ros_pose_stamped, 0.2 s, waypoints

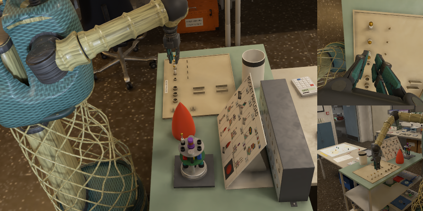R 594 255 112, 0 -1 -100, 92 -39 0, 21. Base. Camera 419 -1478 1349, 2 74 -67, 98 -14 -13
pose: {position: {x: 0.5942, y: 0.2551, z: 0.1117}, orientation: {x: 0.833, y: 0.554, z: -0.003, w: 0.003}}
gripper: {position: 0.0207}
base: {forward: 0.0000, left: 0.0000, turn_left: 0.000}

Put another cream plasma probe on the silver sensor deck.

pose: {position: {x: 0.5869, y: 0.2455, z: 0.1025}, orientation: {x: 0.833, y: 0.554, z: -0.003, w: 0.003}}
gripper: {position: 0.0277}
base: {forward: 0.0000, left: 0.0002, turn_left: 0.000}
